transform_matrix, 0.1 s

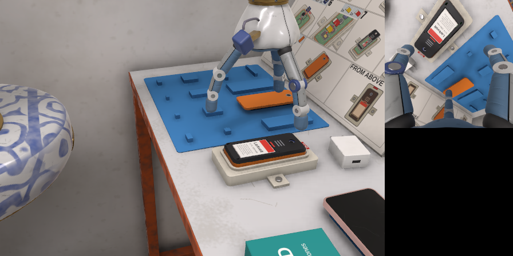R 513 -90 66, 0 -8 -100, -18 98 -7, 142, tips 0 -79 147, 68 40 147, -69 40 147. Camera 228 -538 337, 30 80 -52, 93 -36 -1
matrix: -0.984 -0.179 0.003 0.513 -0.179 0.981 -0.075 -0.090 0.010 -0.074 -0.997 0.066; gripper: 0.142; thumb: 0.000 -0.079 0.147; index: 0.068 0.040 0.147; middle: -0.069 0.040 0.147

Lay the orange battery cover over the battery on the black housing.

matrix: -0.988 -0.154 0.008 0.526 -0.154 0.984 -0.088 -0.078 0.005 -0.088 -0.996 0.066; middle: -0.069 0.039 0.147
